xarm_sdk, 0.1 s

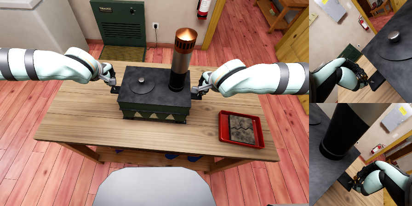R 442 -185 162, -1 0 -100, 100 -10 -1, 7, tips 13 28 104, 21 48 106, 6 45 105. L 484 166 164, 0 0 -100, -99 10 0, 7, tips 12 -30 104, 21 -48 105, 5 -51 105. Base. Camera 118 -1 602, 52 -1 -85, -1 -100 0
right.set_servo_cartesian([441.9, -184.9, 161.9, -179.6, 0.0, 84.4])
right.set_gripper_position(69)
right.move_thumb(13.3, 27.7, 103.9)
right.move_index(20.6, 48.3, 105.6)
right.move_middle(5.5, 45.4, 105.2)
left.set_servo_cartesian([483.7, 166.2, 164.1, -179.9, -0.1, -95.8])
left.set_gripper_position(71)
left.move_thumb(12.5, -30.2, 104.3)
left.move_index(20.6, -48.0, 105.5)
left.move_middle(5.3, -51.0, 104.8)
base.move(0.0, 0.0, 0.0)

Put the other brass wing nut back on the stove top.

right.set_servo_cartesian([446.1, -180.0, 157.4, -179.9, -0.1, 84.5])
right.set_gripper_position(0)
right.move_thumb(13.9, 38.9, 100.3)
right.move_index(19.2, 42.3, 103.6)
right.move_middle(5.4, 40.4, 103.0)
left.set_servo_cartesian([480.0, 160.7, 159.4, -180.0, -0.2, -95.8])
left.set_gripper_position(0)
left.move_thumb(14.4, -39.2, 101.3)
left.move_index(18.6, -44.0, 103.5)
left.move_middle(5.2, -47.1, 103.0)
base.move(0.0, -0.1, 0.0)
